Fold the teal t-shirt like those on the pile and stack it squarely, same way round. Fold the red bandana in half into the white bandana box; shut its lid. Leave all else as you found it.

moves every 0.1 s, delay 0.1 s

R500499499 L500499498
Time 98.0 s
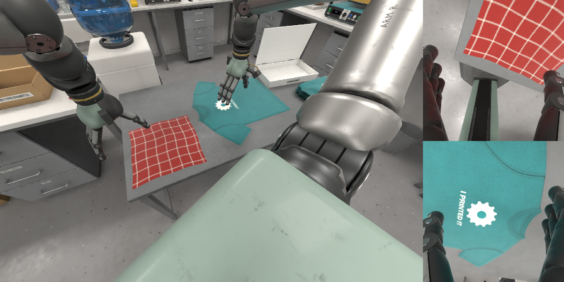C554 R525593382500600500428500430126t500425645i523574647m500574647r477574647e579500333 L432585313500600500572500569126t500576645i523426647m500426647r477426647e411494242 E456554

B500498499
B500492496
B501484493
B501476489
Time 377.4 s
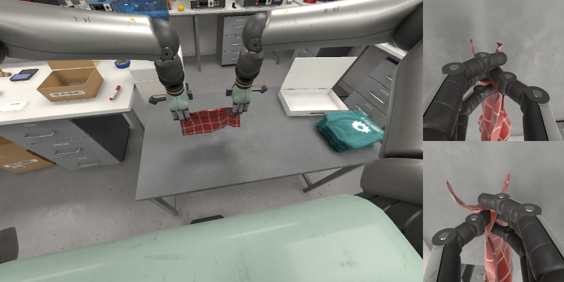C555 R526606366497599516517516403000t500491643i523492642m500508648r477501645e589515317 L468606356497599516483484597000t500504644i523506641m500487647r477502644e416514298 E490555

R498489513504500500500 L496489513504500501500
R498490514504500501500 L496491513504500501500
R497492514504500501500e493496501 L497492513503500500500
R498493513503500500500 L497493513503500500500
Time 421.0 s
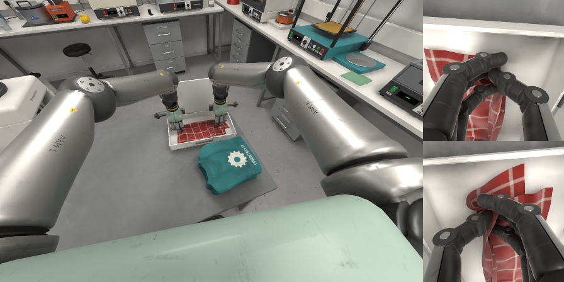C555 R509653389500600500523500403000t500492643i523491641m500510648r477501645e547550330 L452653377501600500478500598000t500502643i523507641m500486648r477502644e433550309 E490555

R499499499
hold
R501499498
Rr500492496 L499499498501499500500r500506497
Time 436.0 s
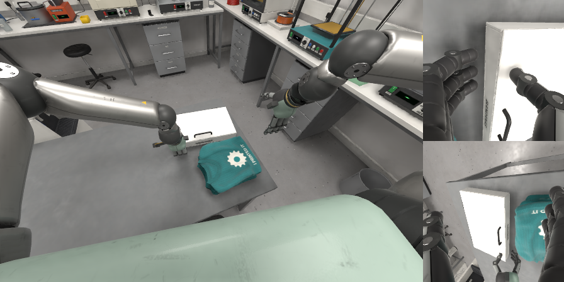C555 R555598350489587549520550416126t500424645i523574647m500574647r477574647e630527287 L459647345491591540479459589041t500530645i523472646m500472647r477472646e406539302 E490555

L498475498498500500500t500511500i500490500m500490500r500490500
L497472497498500500500t500512500i500489500m500489500r500489500e497480495
L496471496498500499500t500512500i500488500m500488500r500488500e495479493
L494471496t500512500i500488500m500488500r500488500
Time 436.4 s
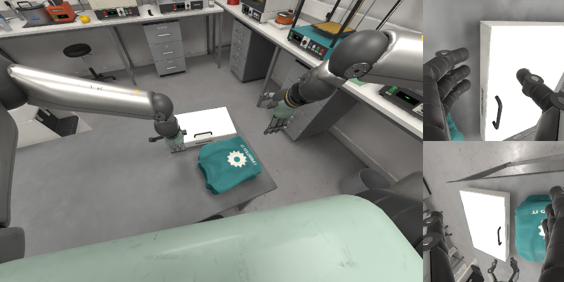C555 R555598350489587549520550416126t500424645i523574647m500574647r477574647e630528287 L458636345492592538479462590065t500542645i523459647m500459647r477459646e404530299 E490555

L488471492498500500500t500512500i500488500m500488500r500488500
L481471488498500500500t500512500i500489500m500488500r500488500
L475472484498500499500t500512500i500489500m500488500r500489500
L469473481t500512500i500489500m500489500r500489500
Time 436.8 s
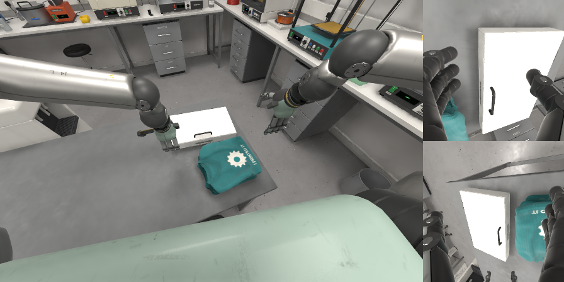C555 R555597350489587549520550416126t500424645i523574647m500574647r477574647e630527287 L451623340493593535479464591093t500556645i523445647m500445647r477445647e395523291 E490555

L466475480499500500500t500512500i500488500m500489500r500489500
L466477481t500513500i500489500m500489500r500490500
L468480483t500510500i500489500m500489500r500493501e473491469
R500499499 L468482484t500509500r500492500e474493468
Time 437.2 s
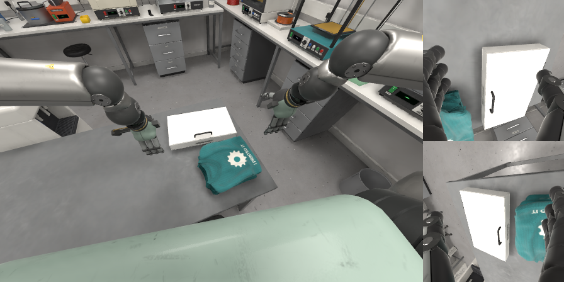C555 R556597350489587549520550416126t500424645i523574647m500574647r477574647e630528287 L437613332493594535479465591122t500570646i523430647m500430647r477432647e382518277 E490555

L469484485i500496500m500496500
L469486485
L471488486
L473490488
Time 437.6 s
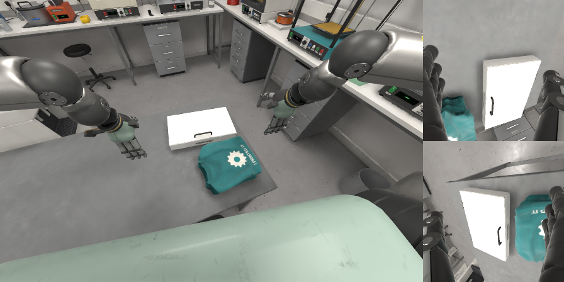C555 R556598350489587549521550416126t500424645i523574647m500574647r477574647e630528288 L424608326493594534479465591126t500575645i523426647m500426647r477426647e371519263 E490555

L477492490
L481494492
L489496495
L497498498
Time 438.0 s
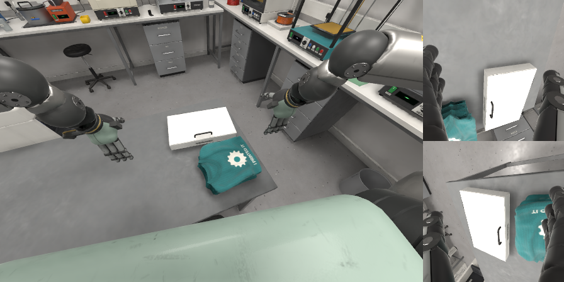C555 R556598350489587549521550416126t500424645i523574647m500574647r477574647e631528288 L416605323493594534479465591126t500576645i523426647m500426647r477426647e366521254 E490555

hold
hold
L500499499
hold
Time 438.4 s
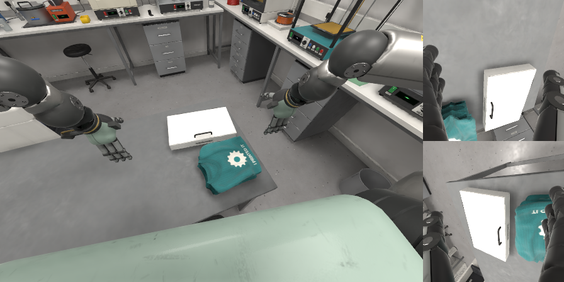C555 R556598350489587549521550416126t500424645i523574647m500574647r477574647e630528288 L416605323493594534479465591126t500576645i523426647m500426647r477426647e366521254 E490555

hold
hold
hold
hold
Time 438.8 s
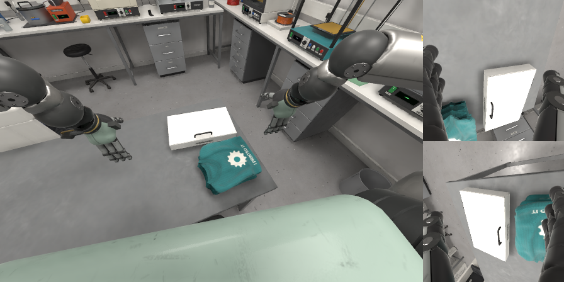C555 R556598350489587549521550416126t500424645i523574647m500574647r477574647e630528288 L416605323493594534479465591126t500576645i523426647m500426647r477426647e366521254 E490555

hold
hold
hold
hold
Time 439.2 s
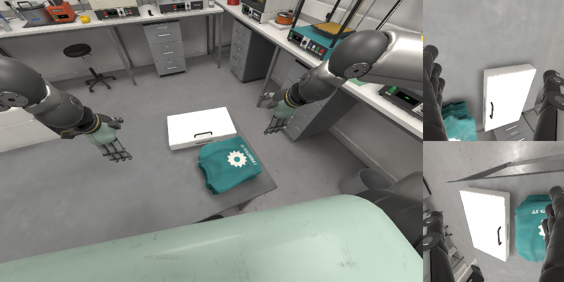C555 R556598350489587549521550416126t500424645i523574647m500574647r477574647e630528288 L416605323493594534479465591126t500576645i523426647m500426647r477426647e366521254 E490555

done
